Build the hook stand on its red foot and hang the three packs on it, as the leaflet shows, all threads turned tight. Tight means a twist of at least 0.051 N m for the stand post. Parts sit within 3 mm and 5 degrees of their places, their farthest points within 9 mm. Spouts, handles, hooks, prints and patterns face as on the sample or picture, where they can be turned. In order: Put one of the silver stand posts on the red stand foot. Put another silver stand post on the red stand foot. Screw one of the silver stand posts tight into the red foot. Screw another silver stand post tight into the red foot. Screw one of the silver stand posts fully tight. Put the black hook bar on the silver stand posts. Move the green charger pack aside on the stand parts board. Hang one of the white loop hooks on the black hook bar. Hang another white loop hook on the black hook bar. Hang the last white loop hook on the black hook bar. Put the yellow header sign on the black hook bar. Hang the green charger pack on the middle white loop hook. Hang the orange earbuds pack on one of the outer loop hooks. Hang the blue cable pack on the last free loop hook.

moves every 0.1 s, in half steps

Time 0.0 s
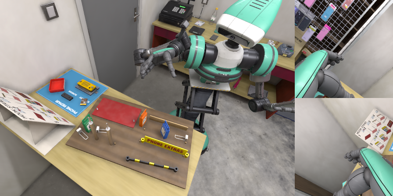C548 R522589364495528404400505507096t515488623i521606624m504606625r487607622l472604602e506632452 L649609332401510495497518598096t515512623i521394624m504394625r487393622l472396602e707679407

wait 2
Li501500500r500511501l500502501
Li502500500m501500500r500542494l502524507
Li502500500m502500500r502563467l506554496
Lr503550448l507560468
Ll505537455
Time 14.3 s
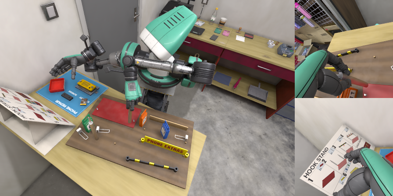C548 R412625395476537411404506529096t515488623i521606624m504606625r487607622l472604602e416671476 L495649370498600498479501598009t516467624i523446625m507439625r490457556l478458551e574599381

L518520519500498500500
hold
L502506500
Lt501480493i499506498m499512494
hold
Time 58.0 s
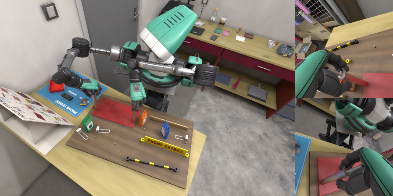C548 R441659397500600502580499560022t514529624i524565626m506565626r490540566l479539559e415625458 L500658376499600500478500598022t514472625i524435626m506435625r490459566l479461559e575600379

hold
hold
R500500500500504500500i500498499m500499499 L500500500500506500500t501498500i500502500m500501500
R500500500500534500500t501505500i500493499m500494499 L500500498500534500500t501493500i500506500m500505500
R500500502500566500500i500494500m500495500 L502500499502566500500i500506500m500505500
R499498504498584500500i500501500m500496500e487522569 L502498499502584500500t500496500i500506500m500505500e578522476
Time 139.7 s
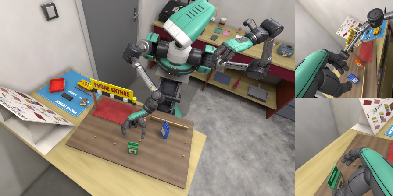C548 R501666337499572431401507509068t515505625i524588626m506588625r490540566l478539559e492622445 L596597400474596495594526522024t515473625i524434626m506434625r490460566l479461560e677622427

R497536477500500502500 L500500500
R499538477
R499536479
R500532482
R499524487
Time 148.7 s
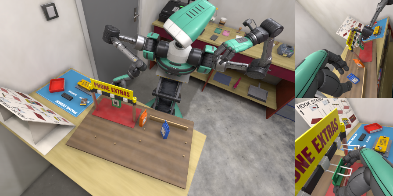C548 R473660397485572432404504526051t515512624i524577625m506577625r490543556l478542551e455618489 L596597400474596495594526522024t515473625i524434626m506434625r490460566l479461560e677622427

Rt500498500i500503500m500502500
Rt500498500m500503500
Rt500499500i500503500m500503500r500499502l500499501
R500500500t500501500r500500504l501498505
Rr500499504l500498503
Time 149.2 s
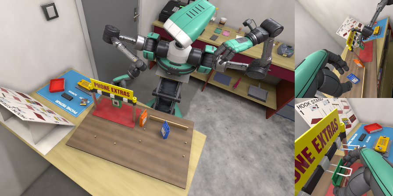C548 R473660397485572432404504526056t515510624i524581625m506581625r490542558l478541552e455618489 L596597400474596495594526522024t515473625i524434626m506434625r490460566l479461560e677622427

Rr500497505l501498505
Rr500497504l501499504
Rr500499505
R501496502r500500502
R503484515r500500502l500500502
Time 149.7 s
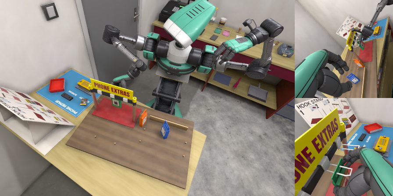C548 R473660397485572432404504526055t515511624i524582625m506581625r490540565l479539558e455618489 L596597400474596495594526522024t515473625i524434626m506434625r490460566l479461560e677622427

R506468528r500500501
R508454535
R509442533
R505426522
R503418511e509474514
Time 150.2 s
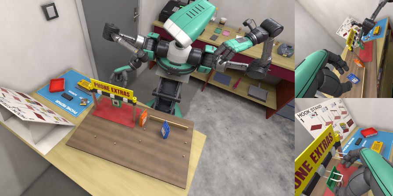C548 R474648404485572432404504526055t515511624i524582625m506581625r490540566l479539560e454616495 L596597400474596495594526522024t515473625i524434626m506434625r490460566l479461560e677622427

R501432502e510474509
R500454500
R500478500
R500492500
hold
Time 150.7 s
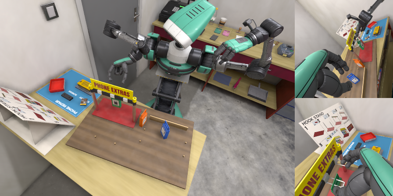C548 R474637404485572432404504526055t515511624i524582625m506581625r490540566l479539560e456612496 L596597400474596495594526522024t515473625i524434626m506434625r490460566l479461560e677622427

hold
R500498500 L500498500
R501488502e492514492 L501488502e492498490
R501472504e487522485 L502472507e484492482
R499456504e488520481 L501456506e475484475
R499452504498500500500e493512480 L501452504e473478477
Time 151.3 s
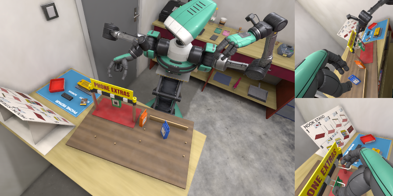C548 R475630405485572432404504526055t515511624i524582625m506581625r490540566l479539560e454615493 L597590401474596495594527522024t515473625i524434626m506434625r490460566l479461560e673620424

R500454502e497498485 L500454502e479472485
R500454500e501490488 L500454500500500500500e481466491
R500458500e503486488 L500458500e485468494
R500460500e504482493 L500460498e485468494
R500458498e505472495 L499456496e481466493
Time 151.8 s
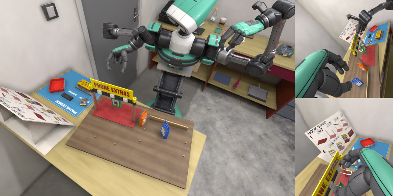C548 R475618405485571431404504526055t515511624i524582625m506581625r490540566l479539560e454613490 L597578401474596495594526522024t515473625i524434626m506434625r490460566l479461560e668612421

R500458498502500500500e507466498 L499456496e480466491
R499464498e506464501 L499464498502502500500e481472491
R499478498e503470503 L499478496e483484494
R501494496 L499494496e485500492
R500502498500500498500 Le489504493
